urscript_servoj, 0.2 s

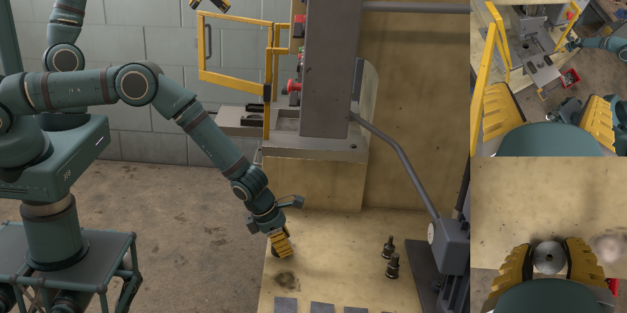R joints -10 78 -33 63 46 20 134, 763 -173 748, 45 8 -89, 18 -98 0, 47. L joints 34 3 0 93 34 73 97, 479 397 1212, 47 -59 -66, -64 -74 20, 87. Torso joints 84. Camera 784 -1152 1485, -13 88 -45, 99 15 0
servoj([-0.1832, 1.3537, -0.5739, 1.1061, 0.8077, 0.3537, 2.3368]) # right
rq_move(118) # right
servoj([0.5960, 0.0582, 0.0004, 1.6293, 0.5908, 1.2702, 1.6983]) # left
rq_move(1) # left
set_torso([0.084])

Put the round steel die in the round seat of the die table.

servoj([-0.1850, 1.2667, -0.5179, 1.2075, 0.7979, 0.3220, 2.2414]) # right
rq_move(147) # right
servoj([0.5974, 0.0558, -0.0006, 1.6311, 0.5921, 1.2716, 1.6959]) # left
